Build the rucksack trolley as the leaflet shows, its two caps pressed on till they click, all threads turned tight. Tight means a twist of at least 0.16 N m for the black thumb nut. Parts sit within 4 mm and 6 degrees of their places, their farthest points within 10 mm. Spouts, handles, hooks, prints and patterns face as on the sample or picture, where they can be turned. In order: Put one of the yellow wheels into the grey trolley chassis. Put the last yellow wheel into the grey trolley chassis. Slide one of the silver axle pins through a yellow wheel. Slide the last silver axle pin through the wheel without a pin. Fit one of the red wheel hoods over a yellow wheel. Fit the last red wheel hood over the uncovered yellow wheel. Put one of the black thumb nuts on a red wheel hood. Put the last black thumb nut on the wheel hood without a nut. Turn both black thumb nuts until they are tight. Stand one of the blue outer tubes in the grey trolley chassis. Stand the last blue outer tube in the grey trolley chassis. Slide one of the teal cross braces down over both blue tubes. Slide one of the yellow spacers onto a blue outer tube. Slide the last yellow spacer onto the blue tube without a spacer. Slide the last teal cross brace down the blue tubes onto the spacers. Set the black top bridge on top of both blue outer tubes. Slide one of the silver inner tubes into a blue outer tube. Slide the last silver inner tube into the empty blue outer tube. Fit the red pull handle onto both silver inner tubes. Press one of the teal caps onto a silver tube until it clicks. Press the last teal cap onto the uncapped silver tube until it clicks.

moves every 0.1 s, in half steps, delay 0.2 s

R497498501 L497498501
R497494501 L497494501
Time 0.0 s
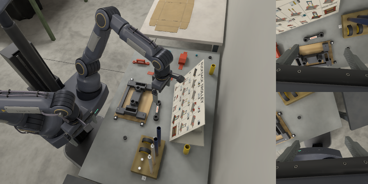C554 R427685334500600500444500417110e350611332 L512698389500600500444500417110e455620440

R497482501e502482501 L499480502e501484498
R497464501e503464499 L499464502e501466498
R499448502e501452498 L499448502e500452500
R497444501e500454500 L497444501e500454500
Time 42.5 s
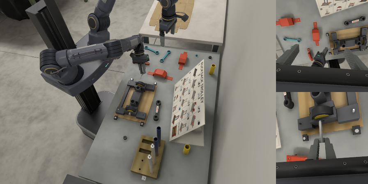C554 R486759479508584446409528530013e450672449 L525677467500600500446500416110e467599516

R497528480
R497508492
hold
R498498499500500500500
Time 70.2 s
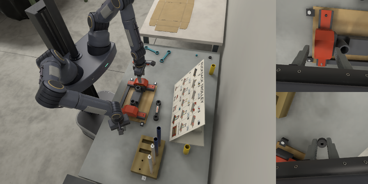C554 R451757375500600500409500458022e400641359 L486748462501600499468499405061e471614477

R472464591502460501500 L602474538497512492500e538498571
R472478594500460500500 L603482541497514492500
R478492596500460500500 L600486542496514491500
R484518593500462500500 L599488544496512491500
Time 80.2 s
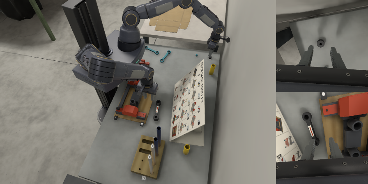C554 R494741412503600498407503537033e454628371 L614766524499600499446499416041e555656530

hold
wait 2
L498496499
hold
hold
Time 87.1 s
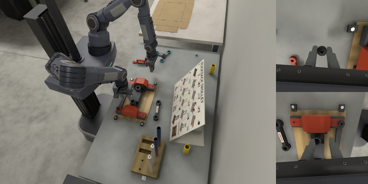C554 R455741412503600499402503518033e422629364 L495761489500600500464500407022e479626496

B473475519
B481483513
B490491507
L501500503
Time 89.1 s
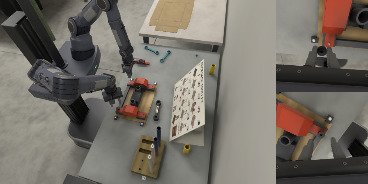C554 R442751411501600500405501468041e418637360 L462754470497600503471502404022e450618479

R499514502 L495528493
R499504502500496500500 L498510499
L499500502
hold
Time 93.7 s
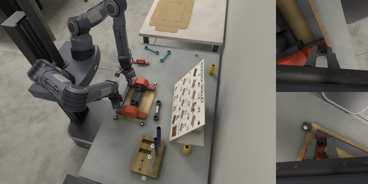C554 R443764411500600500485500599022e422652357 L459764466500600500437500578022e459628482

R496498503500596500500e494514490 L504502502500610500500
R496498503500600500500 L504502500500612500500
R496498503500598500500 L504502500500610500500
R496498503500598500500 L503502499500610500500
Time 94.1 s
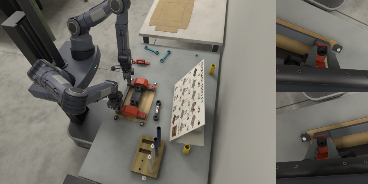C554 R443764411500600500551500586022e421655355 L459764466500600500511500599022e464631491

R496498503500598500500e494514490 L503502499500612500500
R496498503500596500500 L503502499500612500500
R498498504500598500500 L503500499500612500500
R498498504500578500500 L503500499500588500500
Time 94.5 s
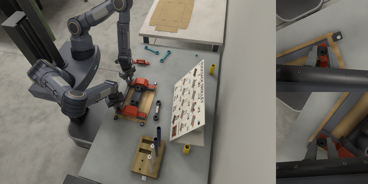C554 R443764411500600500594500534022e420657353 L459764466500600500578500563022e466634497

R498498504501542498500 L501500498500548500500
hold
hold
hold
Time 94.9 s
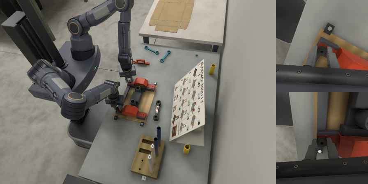C554 R442764411500600500598500482022e419659352 L460764466500600500600500508022e467635500

R498498504501498498511 L501500498500498500511
hold
hold
hold
R499500502500500500500
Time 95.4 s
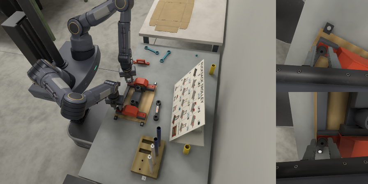C554 R442764411500600500598500482033e419659352 L460764466500600500600500508033e467635500

hold
R497500501500478500500e500504500 L497500501500476500500
R498498499500440500500 L499500502500436500500
R498498499500410500500 L499500502500404500500
R500498500498400499500e507488508 L498498499499392497500
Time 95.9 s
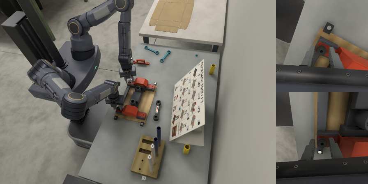C554 R442764411500600500600500492033e419659352 L460764466500600500598500519033e467635499

R499498502498398499500 L497498501501390498500
R499498502500396500500 L498498499500390500500
R499500502500396500500 L499500502500390500500
R500500500500398500500e503490504 L499500502500390500500
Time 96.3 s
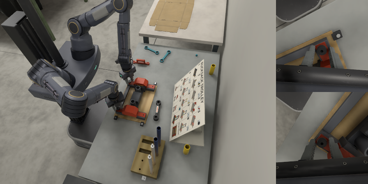C554 R442764411500600500581500559033e421656355 L460764466500600500559500581033e465633494

R497498501500398500500 L497498501500392500500
R497498501500398500500 L497498501500392500500
R497498501500396500500e504492506 L497498501500390500500
R498500499500398500500 L497500501500390500500
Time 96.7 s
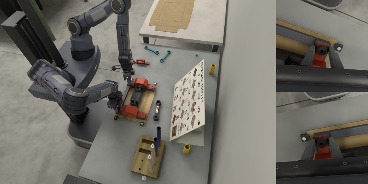C554 R442764411500600500522500598033e422653356 L460764466500600500486500599033e463630488

R500498500500400500500 L498500499500392500500
R499498502500398500500 L497500501501392498500
R499498502500400500500e504494506 L499500502501392498500
R497500501500398500500 L497498501500390500500
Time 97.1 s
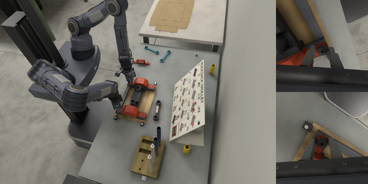C554 R443764411500600500452500588033e423651358 L460764466500600500420500560033e459628480

R497500501500396500500 L498498499500390500500
R499498502500396500500 L499498502500392500500
R499498502500396500500e503496504 L499500502500392500500
R500498500500400500500 L499500502500392500500
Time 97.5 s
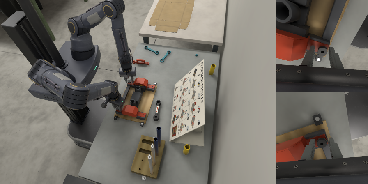C554 R442764411500600500406500533033e424649360 L460764466500600500401500487033e456628475

R498500499500398500500 L498500499500392500500
R498500499500396500500 L497498501500390500500
R499498502500398500500e501496503 L497498501498394499500
R499498502500400500500 L497498501498394499500
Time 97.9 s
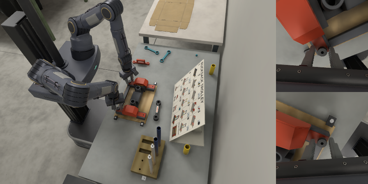C554 R442764411500600500407500462033e424648361 L460764466500600500438500421033e454628472

R497498501500400500500 L499500502500394500500
R499498502500400500500 L499500502500394500500
R499500502500398500500 L499500502500392500500
R499500502500398500500e503498504 L499498502500392500500
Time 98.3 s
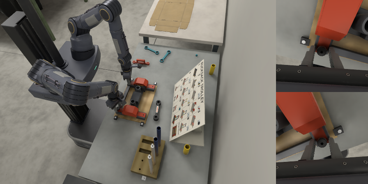C554 R442764411500600500455500411033e425647362 L460764466500600500511500401033e452628470

R497498501498418499500 L498498499500414500500
R497498501498458499500 L498498499500456500500
hold
hold
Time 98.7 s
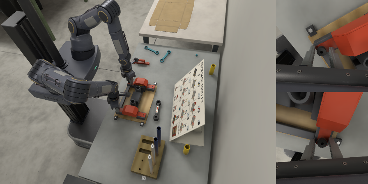C554 R442764411500600500515500401033e425646363 L460764466500600500569500428033e451628467

hold
R499500502500500500467 L499500502498502499467
hold
L499498502500500500500
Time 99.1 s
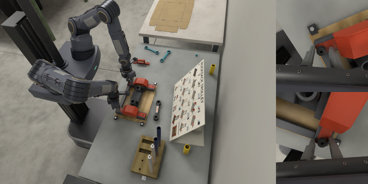C554 R442764411500600500517500401033e425646363 L460764466500600500571500429033e451628467

hold
R498498499
hold
R497498501500522500500 L500498500500524500500
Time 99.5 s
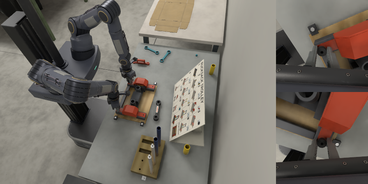C554 R443764411500600500517500401022e425646363 L460764466500600500571500429022e451628468

R497498501500558500500 L500498500500564500500
R497498501501588498500e496508491 L500498500500596500500
R497498501501600498500 L500498500500610500500
R497498501501598498500 L500498500500610500500
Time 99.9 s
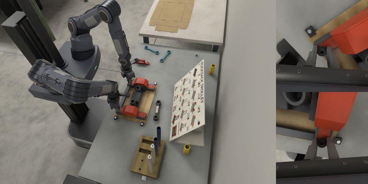C554 R443764411500600499482500402022e425647363 L460764466500600500538500408022e452628469

R497498501501598498500 L500498500500608500500
R497498501501598498500e496508491 L500498500500608500500
R499498502501598498500 L500498500500608500500
R499498502501602498500 L499498502500610500500
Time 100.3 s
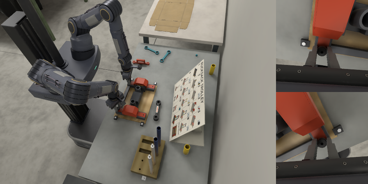C554 R443764411500600499423499436022e425648361 L460764466500600500463500407022e454628471

R499498502501602498500e494508490 L499498502500610500500
R499498502501598498500 L499498502500608500500
R499498502501598498500 L499498502500608500500
R499498502501600498500e496508491 L501498503500608500500
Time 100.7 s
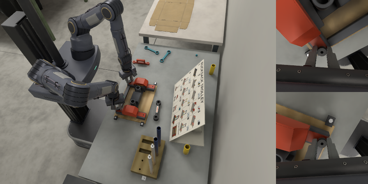C554 R442764411499600500400499502022e424650360 L460764466500600500408500461022e455628474

R499498502499600497500 L501498503500608500500
R499498502499598497500 L501498503500608500500
R499498502499600497500e496510491 L501498503500610500500
R499498502499600497500 L501498503500610500500e525508549
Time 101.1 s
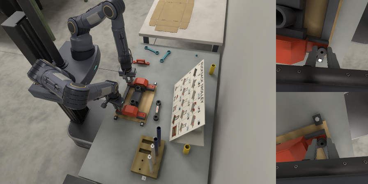C554 R442764411499600500425499566022e423651359 L460764466500600500407500537022e457628478

R499498502498598499500 L502498501500608500500
R499498502498602499500 L502498501500610500500
R499498502498600499500 L504498502500608500500
R499498502498600499500e495512488 L504498502500610500500
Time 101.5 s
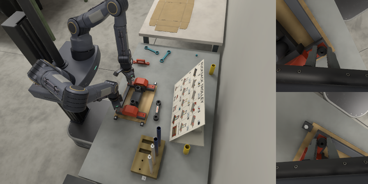C554 R442764411500600500485500599022e422653357 L459764466500600500460500592022e462630486

R499498502498602499500 L504498502500610500500
R499498502500600500500 L503498499500608500500
R499498502500598500500 L503498499500608500500
R499498502500598500500e496512494 L503498499500608500500
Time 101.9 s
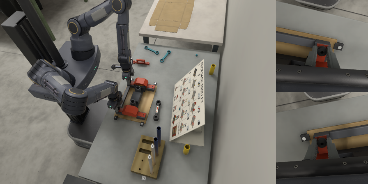C554 R442764411500600501546499589022e421655355 L459764466500600500527500596022e464632492

R499498502500600500500 L503498499500610500500
R499498502500602500500 L503498499500610500500
R499498502500600500500e494514490 L503498499500608500500
R499498502500580500500 L503498499500586500500
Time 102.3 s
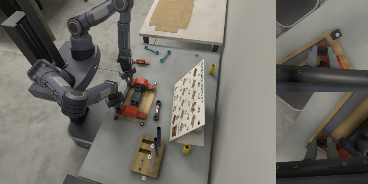C554 R442764411500600500595499530022e420657354 L460764466500600500591500541022e467635499

R497498501500542500500 L501498498500546500500
hold
hold
hold
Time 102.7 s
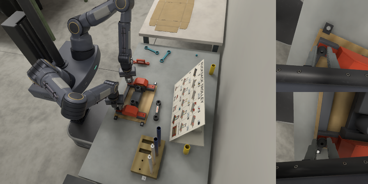C554 R443764411501600500600499494022e419659352 L460764466500600500600500502022e468636501

R499498502500500500511 L501498498500498500511
hold
hold
hold
hold
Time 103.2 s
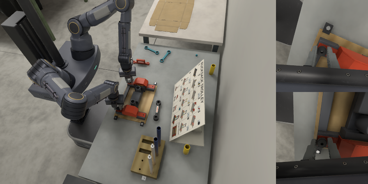C554 R443764411501600500600499494033e419659352 L460764466500600500600500502022e468636501

hold
R497498501500478500500 L496500503500474500500
R497498501500440500500 L496500503500434500500
R497498501500410500500e504492506 L497498501500404500500
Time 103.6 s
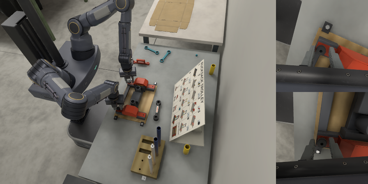C554 R443764411500600500600500499033e420659353 L460764466500600500600500508033e468636500

R498500499500398500500 L497498501500392500500
R498500499500400500500 L497498501500392500500
R500498500498400499500 L499498502501392498500
R499498502498398499500e508490511 L498498499501392498500
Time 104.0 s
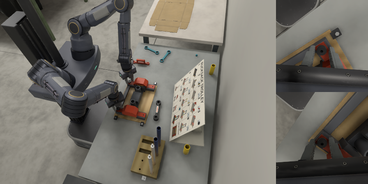C554 R442764411500600500579500561033e421656354 L460764466500600500570500572033e466634497

R497498501500398500500 L498500499500390500500
R497498501500396500500 L497500501500388500500
R499498502500398500500e504492506 L499500502500392500500
R499500502500398500500 L497498501500394500500
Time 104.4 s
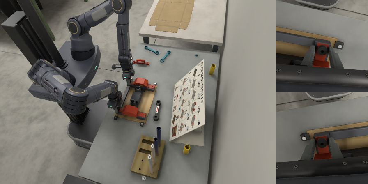C554 R442764411500600500518500598033e422653356 L460764466500600500499500600033e464632491

R498500499500398500500 L499498502500390500500
R498498499500396500500 L497498501500388500500
R499498502500398500500e503494504 L497500501500390500500
R499498502500398500500 L497500501500392500500
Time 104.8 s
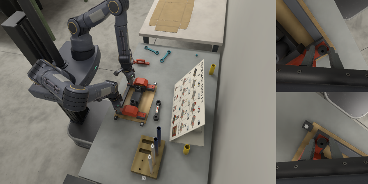C554 R442764411500600500457500590033e422652357 L460764466500600500437500578033e461630486

R499498502500398500500 L497500501500392500500
R497498501498398499500 L497498501500392500500
R499500502500398500500e504496506 L497498501500392500500
R497500501500400500500 L500498500500394500500
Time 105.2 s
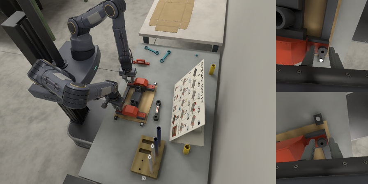C554 R442764411500600500405500530033e424650360 L460764466500600500400500501033e457628477

R500498500500396500500 L500500500500390500500
R500498500500398500500 L499500502500392500500
R499498502500398500500e503498504 L497500501500392500500
R497500501500396500500 L497498501500390500500
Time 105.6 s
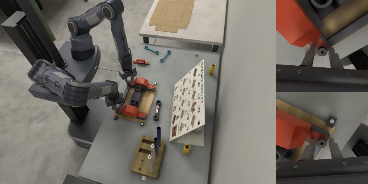C554 R443764411500600500405500469033e424649361 L460764466500600500421500439033e455628474

R497498501500396500500 L498498499500390500500
R498498499498396499500 L499498502500392500500
R499498502498396499500e503496504 L499500502500392500500
R499500502500398500500 L497500501500392500500
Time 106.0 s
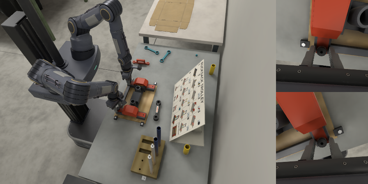C554 R442764411500600500450500414033e425647362 L460764466500600500486500401033e454628471

R499500502500400500500 L497498501500392500500
R499498502500418500500 L499498502500414500500
R497498501500458500500 L499498502500458500500
hold
